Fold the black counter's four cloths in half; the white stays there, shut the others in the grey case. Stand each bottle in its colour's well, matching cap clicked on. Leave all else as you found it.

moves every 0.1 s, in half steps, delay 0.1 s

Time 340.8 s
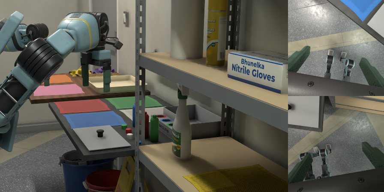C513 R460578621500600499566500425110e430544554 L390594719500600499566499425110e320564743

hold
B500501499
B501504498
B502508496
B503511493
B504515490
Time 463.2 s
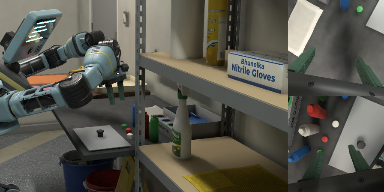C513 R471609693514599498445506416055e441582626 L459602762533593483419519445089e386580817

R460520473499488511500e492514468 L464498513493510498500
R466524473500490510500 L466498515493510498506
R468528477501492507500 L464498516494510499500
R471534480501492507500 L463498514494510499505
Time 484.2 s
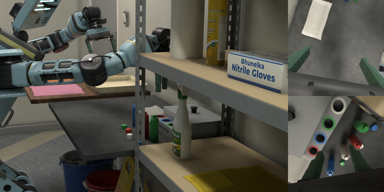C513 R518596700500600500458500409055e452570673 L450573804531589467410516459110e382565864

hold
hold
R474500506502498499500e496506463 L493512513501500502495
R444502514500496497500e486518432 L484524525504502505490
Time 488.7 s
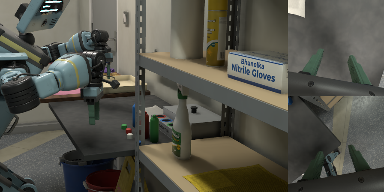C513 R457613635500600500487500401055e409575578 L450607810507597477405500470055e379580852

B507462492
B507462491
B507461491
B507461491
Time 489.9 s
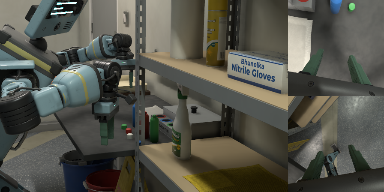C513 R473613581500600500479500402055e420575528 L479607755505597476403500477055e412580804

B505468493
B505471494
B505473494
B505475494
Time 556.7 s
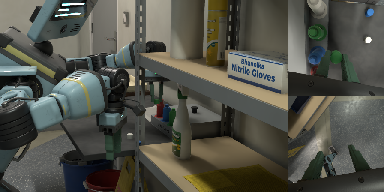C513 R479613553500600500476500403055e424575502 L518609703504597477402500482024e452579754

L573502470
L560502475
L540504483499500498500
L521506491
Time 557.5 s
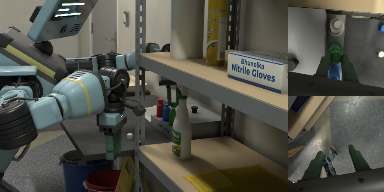C513 R479613553500600500476500403055e424575502 L531612698505597477402501482024e460577740

hold
hold
L498500501
L497502502
hold
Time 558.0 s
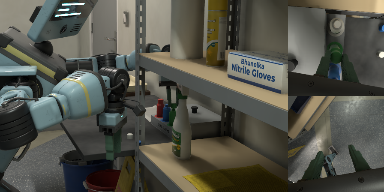C513 R479613553500600500476500403055e424575502 L531612698505597477402501482024e459578741

L501504502
L500504500
L500506500
L500506500
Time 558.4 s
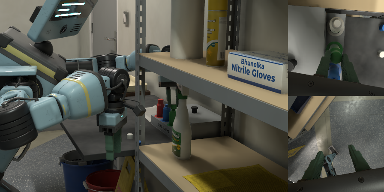C513 R479613553500600500476500403055e424575502 L531613698505597477402501482024e459578741

L500506500
L500504500
hold
hold
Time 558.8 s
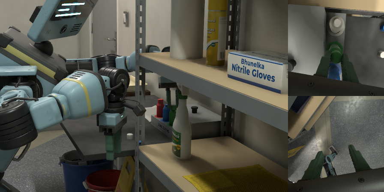C513 R479613553500600500476500403055e424575502 L531614698505597477402501482024e459579741

L500504500
L500506500
L500508500
L500508500
L500508500
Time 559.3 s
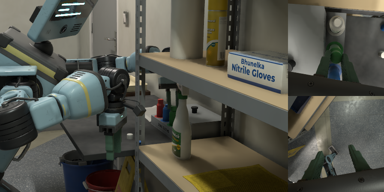C513 R479613553500600500476500403055e424575502 L531615698505597476402501482024e459579741

L500512500
L500516500
L500518500
L500522500
L500526500
L500530500
L501534502
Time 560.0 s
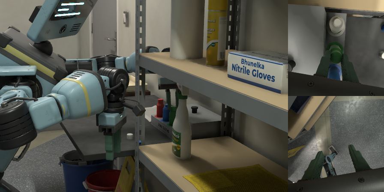C513 R479613553500600500476500403055e424575502 L531615698506597476402502482024e459580742

hold
L500532500
hold
hold
L500524500
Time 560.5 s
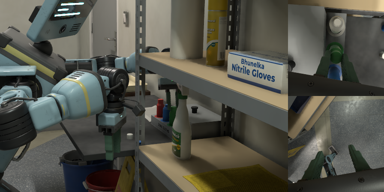C513 R479613553500600500476500403055e424575502 L531616698506597476402502482024e459580742

L500518500
L500512500
L500504500
L498498501
L498492501
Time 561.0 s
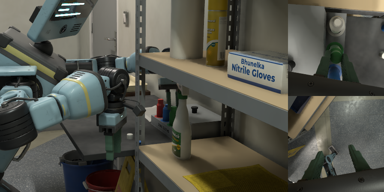C513 R479613553500600500476500403055e424575502 L531616698505597476402501482024e459580742

hold
L500494500
L500498500501500502500
hold
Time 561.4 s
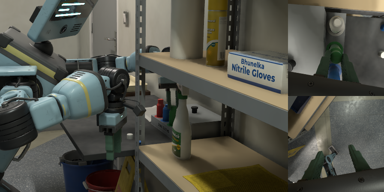C513 R479613553500600500476500403055e424575502 L531615698505597476402501482024e459579741

hold
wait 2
L500502500
L500506500
L500508500
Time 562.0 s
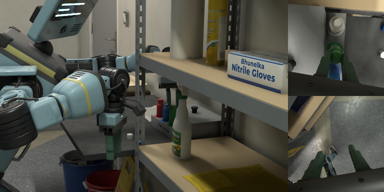C513 R479613553500600500476500403055e424575502 L531615698505597477402500482024e459579741

L500504500500500500516
L498502501
hold
hold
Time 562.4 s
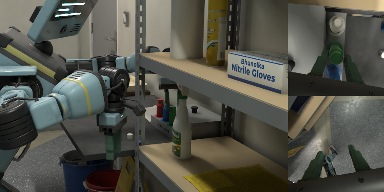C513 R479613553500600500476500403055e424575502 L531616698505597477402500482040e459579741

hold
hold
L502486499
L500472500500500500504
L500466500
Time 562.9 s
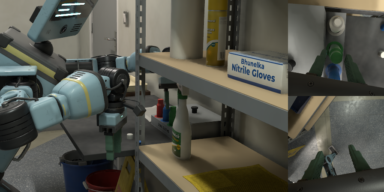C513 R479613553500600500476500403055e424575502 L531613698505597477402500482043e459578741

L500472500
L500482500
hold
hold
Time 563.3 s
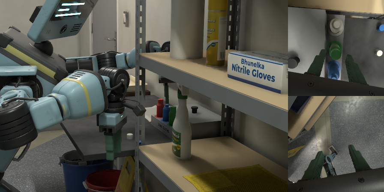C513 R479613553500600500476500403055e424575502 L531609698505597477402500482044e460576740

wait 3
L477502493
L453502486
L443504487
L442506485500500500503
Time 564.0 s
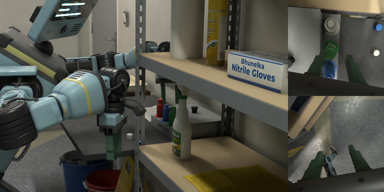C513 R479613553500600500476500403055e424575502 L525609696505597477402500482044e457578747

L442510485
L440510486e477510536
L436518484
L432528482
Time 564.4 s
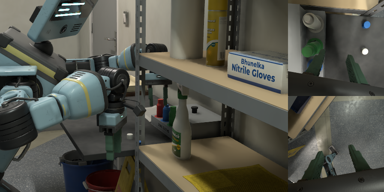C513 R479613553500600500476500403055e424575502 L512611693505597477402501481047e452581755

L431540481500500500500
L432548482
L439552485
L448552486
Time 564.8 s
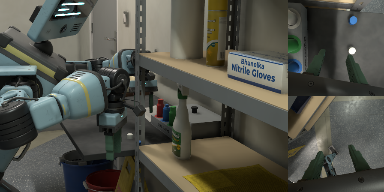C513 R479613553500600500476500403055e424575502 L497620689505597477402501481047e446588761

L457548488
L465546492
L475544494
L481540495
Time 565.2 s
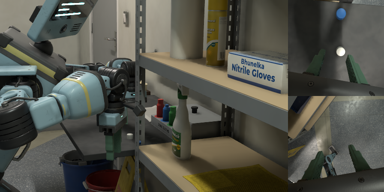C513 R479613553500600500476500403055e424575502 L488630687505597477402500481047e443594763

L489524496
L497508500
L500500500
hold
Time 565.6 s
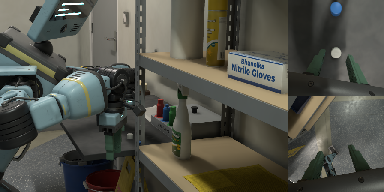C513 R479613553500600500476500403055e424575502 L486635687505597477402500481047e442595763

L500502500
L500512497
L500522497500500500497
L500524497
L499520498500500500497
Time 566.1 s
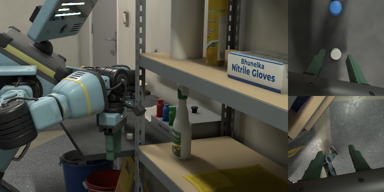C513 R479613553500600500476500403055e424575502 L486638686505597477402500482044e442597763

L499516498
L500512500
L500508500
L500506500
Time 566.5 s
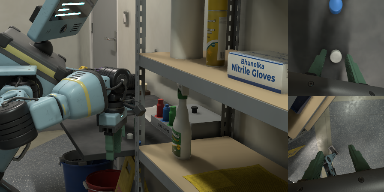C513 R479613553500600500476500403055e424575502 L486641686504597477402500482042e441599763

hold
L500502500500500500497
L500500500500500500460
L500500500500500500460
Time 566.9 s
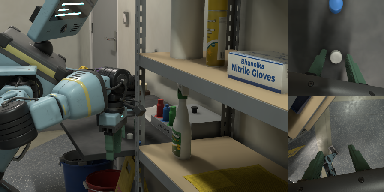C513 R479613553500600500476500403055e424575502 L486642686504597477402500481034e441599763

hold
hold
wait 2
L504480499
L508460501e510474500
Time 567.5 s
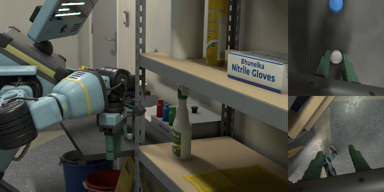C513 R479613553500600500476500403055e424575502 L486641686504597477402500481024e442598763

L513450500
L517452499
L523454500498500501500
L527454499
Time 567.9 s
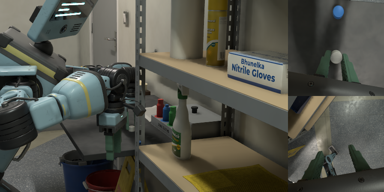C513 R479613553500600500476500403055e424575502 L489631686505597477402500481024e445592761

L533454499
L539452497
L549450497
L557450495
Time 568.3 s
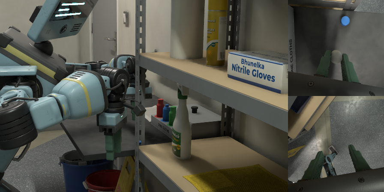C513 R479613553500600500476500403055e424575502 L497621685504597476402500482024e449587757

L565452494
L566458493
L566468493
L566480496
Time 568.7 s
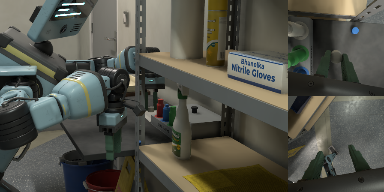C513 R479613553500600500476500403055e424575502 L511611684504597476402499482024e456580747

L567492495
L572498494
L573500493
L571504492
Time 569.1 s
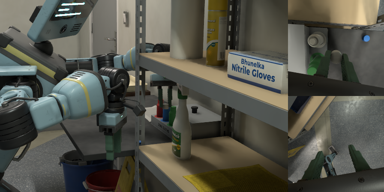C513 R479613553500600500476500403055e424575502 L526609683504597476402499482024e462576735

L556504493
L540504496
L522506498
L507508499500500500500
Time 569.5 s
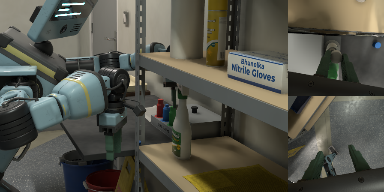C513 R479613553500600500476500403055e424575502 L536610682504597476402500482024e465573724

L501510502
L500512500
hold
hold
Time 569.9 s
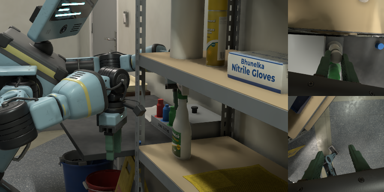C513 R479613553500600500476500403055e424575502 L537612682504597476402500482024e465575724

hold
L502500499
L503502498
hold
L500504500
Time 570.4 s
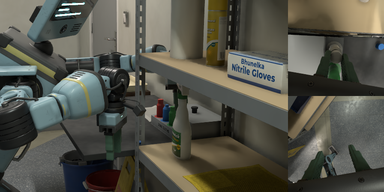C513 R479613553500600500476500403055e424575502 L537612681504597476402500482024e465574723

hold
L500506500
L500506500
L500508500
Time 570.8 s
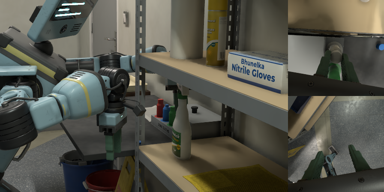C513 R479613553500600500476500403055e424575502 L537613681504597476402500481024e465575724

hold
hold
hold
L500504500
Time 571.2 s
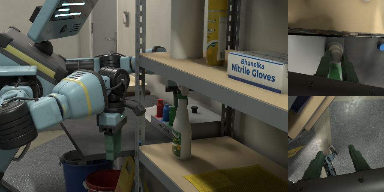C513 R479613553500600500476500403055e424575502 L537614681504597476402500481024e465575724

L500506500
L500508500
L500508500
L500508500
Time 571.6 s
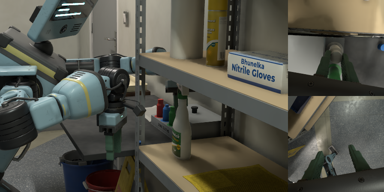C513 R479613553500600500476500403055e424575502 L537615681505597476402500481024e465576724

L500512500
L500514500
L500518500
L500522500
L500524500
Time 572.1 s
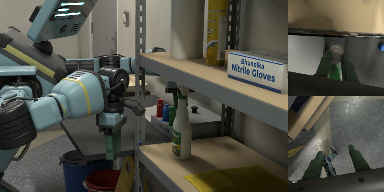C513 R479613553500600500476500403055e424575502 L537616681505597476402501482024e465577724

L500528500
L500530500
L500532500
hold
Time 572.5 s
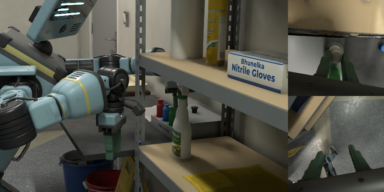C513 R479613553500600500476500403055e424575502 L537616681506597475402501481024e465577725

hold
L501524502
L501518502
L500512500
L500504500
L500498500
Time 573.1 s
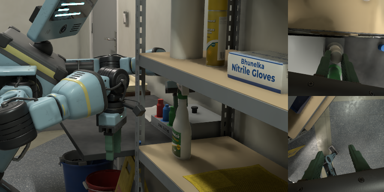C513 R479613553500600500476500403055e424575502 L537616681505597476402500481024e465577724

L500492500
hold
L500494500
hold
